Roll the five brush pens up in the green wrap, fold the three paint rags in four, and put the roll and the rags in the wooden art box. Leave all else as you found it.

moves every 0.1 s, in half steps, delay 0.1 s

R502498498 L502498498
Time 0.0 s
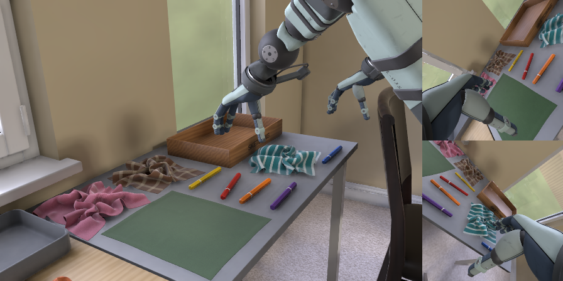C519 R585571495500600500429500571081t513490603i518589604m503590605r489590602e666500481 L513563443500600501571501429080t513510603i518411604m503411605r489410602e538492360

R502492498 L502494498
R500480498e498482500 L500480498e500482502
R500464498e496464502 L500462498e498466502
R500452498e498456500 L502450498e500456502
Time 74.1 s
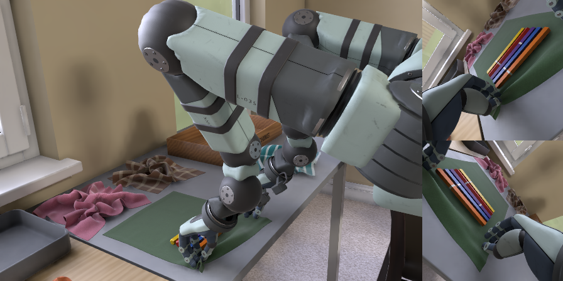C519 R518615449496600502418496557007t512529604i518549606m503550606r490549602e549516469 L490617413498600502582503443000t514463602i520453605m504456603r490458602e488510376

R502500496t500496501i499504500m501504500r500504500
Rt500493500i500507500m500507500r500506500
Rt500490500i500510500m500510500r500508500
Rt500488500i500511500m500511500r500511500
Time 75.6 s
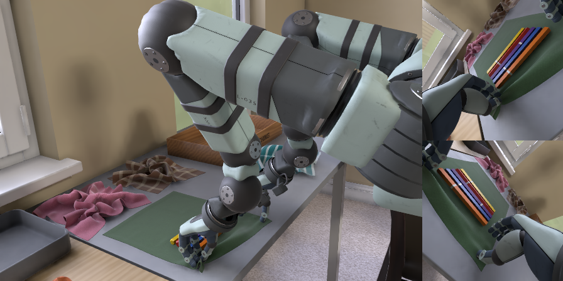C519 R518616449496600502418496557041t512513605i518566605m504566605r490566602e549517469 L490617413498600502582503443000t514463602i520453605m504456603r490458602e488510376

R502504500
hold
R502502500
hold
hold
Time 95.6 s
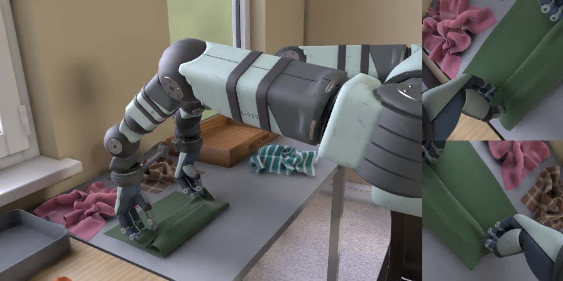C519 R488612470552577464436563544000t513536602i519546605m504544604r490541602e542534459 L462612432552578464564437456022t513478605i518443605m504443605r489443602e492522390

L480500505t500503500i500497500m500496500r500496500
L476500503t500501500i500499500m500499500r500499500
L474498495502500504500t500504500i500496500m500496500r500496500
L472496487504500506500t500501500i500499500m500499500r500499500
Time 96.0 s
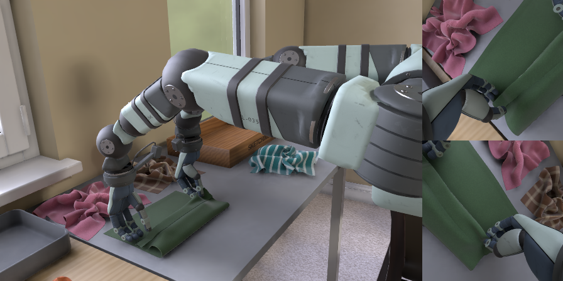C519 R488612470552577464436563544000t513536602i519546605m504544604r490541602e542534459 L457612433552578464564437456027t513480605i518441605m503441605r489440602e493527392

L469492479506500510500t500504500i500496500m500496500r500496500
L471492475508500512500t500501500i500499500m500499500r500499500
L479490477508500514500t500504500i500496500m500496500r500496500
L489488482510500514500t500501500i500499500m500499500r500499500
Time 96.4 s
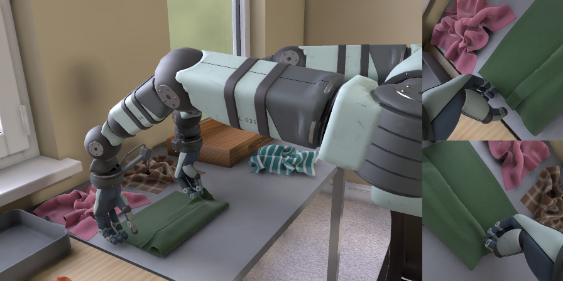C519 R488612470552577464436563544000t513536602i519546605m504544604r490541602e542534459 L450611430547582468568443453032t512483605i518438606m503438605r489437602e490525388

L500480486512500516500t500504500i500496500m500496500r500497500
L506474484513500518500t500501500i500499500m500499500r501500500e485462454
L510468484513500518500t500505500i500496500m500496500r500496500
L514464484513500518500t500501500i500499500m500499500r500499500
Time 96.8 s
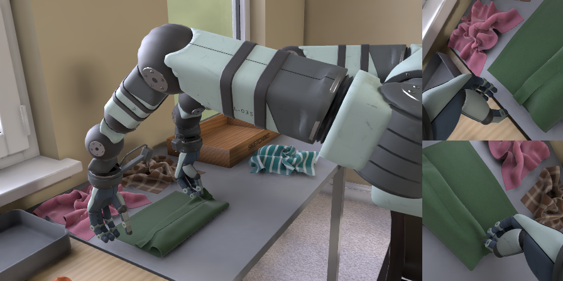C519 R488612470552577464436563544000t513536602i519546605m504544604r490541602e542534459 L448608426536590475574456449038t512486605i518435606m503435605r489435602e487515378

L514464484513500518500t500504500i500496500m500496500r500496500
L514466486510500516500t500501500i500499500m500499500r500499500
L514474490508500512500t500505500i500496500m500496500r500496500
L512480494506500508500t501507500i500494500m500494500r500493500
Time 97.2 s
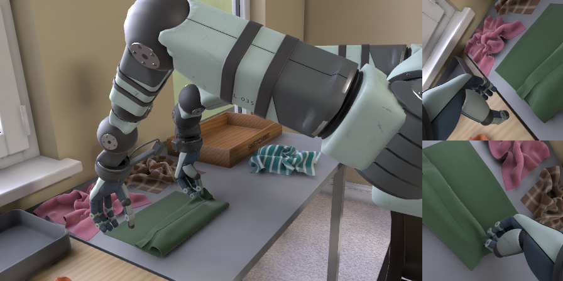C519 R488612470552577464436563544000t513536602i519546605m504544604r490541602e542534459 L450600423523596484579472445044t512489605i518432606m503432605r490432602e487504366

Lt501508500i500493500m500493500r500493500
hold
Lt500503500
Lr500499500
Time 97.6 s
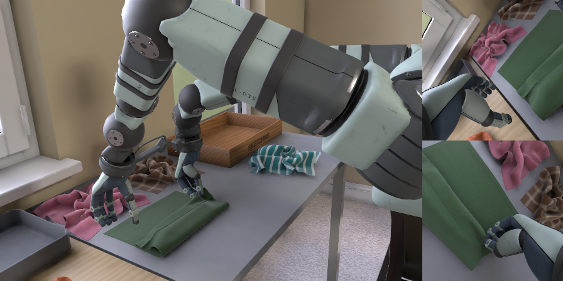C519 R488612470552577464436563544000t513536602i519546605m504544604r490541602e542534459 L451598423520597486580475445058t513496605i518425606m503425605r489425602e487503365

L504498498
R504498500500500502500
R500498502502500504500
R498498504504500506500
